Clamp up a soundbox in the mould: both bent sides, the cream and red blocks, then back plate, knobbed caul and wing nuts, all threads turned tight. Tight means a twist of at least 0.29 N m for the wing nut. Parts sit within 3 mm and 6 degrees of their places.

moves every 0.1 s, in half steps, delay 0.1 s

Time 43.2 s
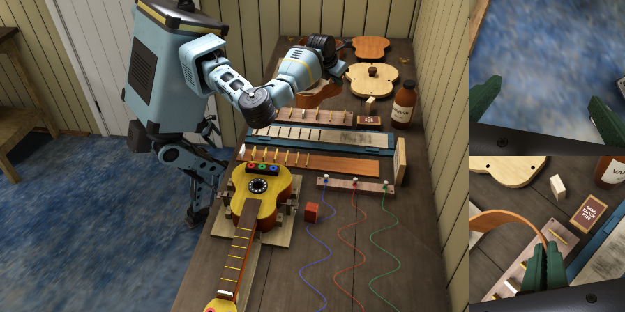C541 R578694556540587528560498420004e501665487 L442868699553584488478500402110e398749678

B527530496
B525528497
B523526497
B521524497
B519522497
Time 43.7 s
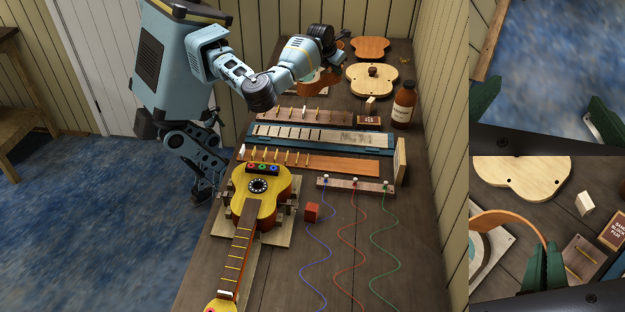C541 R581694574540588527559498420004e503665507 L446868719553584488477500403110e403749700

B517520498
B515517498
B512514498
B510510499
B507508499
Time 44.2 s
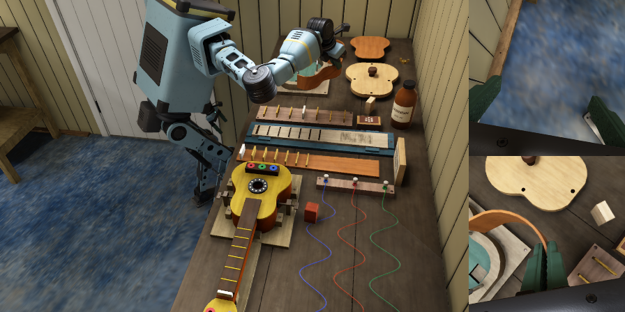C541 R582694585540588527559498419004e504665519 L449868731552584487476500403110e406749713

B505505499
hold
hold
hold
hold
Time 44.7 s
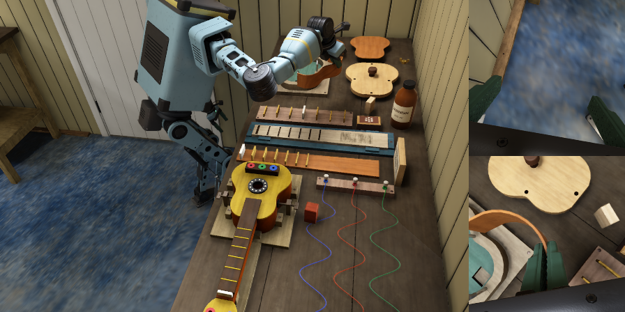C541 R583694587540587527559498419004e505665522 L450867733552584487476500403110e407749716

hold
R497502545500490500500
R494506590500480500500
R493508611500476500500
R494506609500474500500
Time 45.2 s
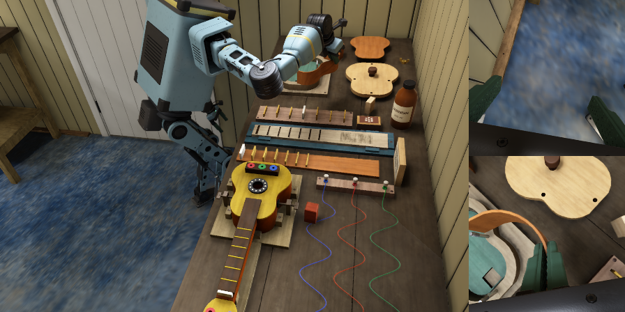C541 R582695599538587531566498425004e510665525 L450867733552584487476500403110e407749716

R491506606502474501500
R491508606502476501500
R493506607500476500500
R495506608500476500500e564496562
R492506609502476501500
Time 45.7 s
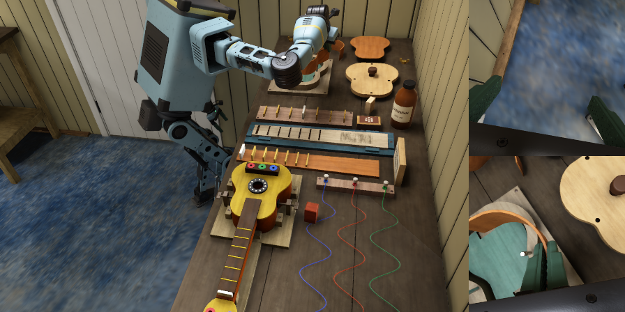C541 R580697628529588539582498442004e528665538 L450867733552584487476500403110e407749716

R492504600503476499500
R494504561
R499500522500496500500
hold
R499500497
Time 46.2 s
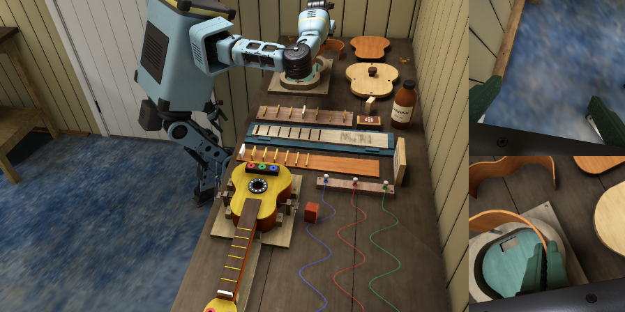C541 R579698645524587543588499453004e538665551 L450867733552584487476500403110e407749716

hold
hold
R500520500
R502542501
R502554501
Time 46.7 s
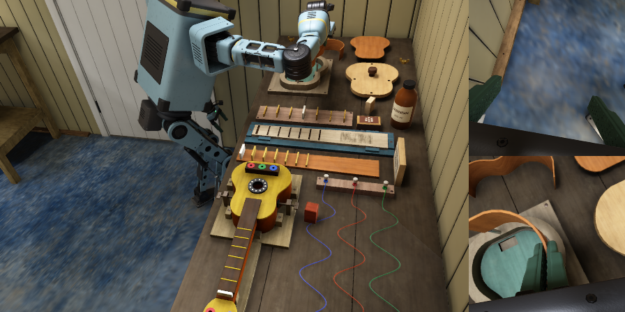C541 R579701645524587543588499453004e538665551 L450867733553584487476500403110e407749716

R500554500
R501548498
R501542498
R500534500
R500530500
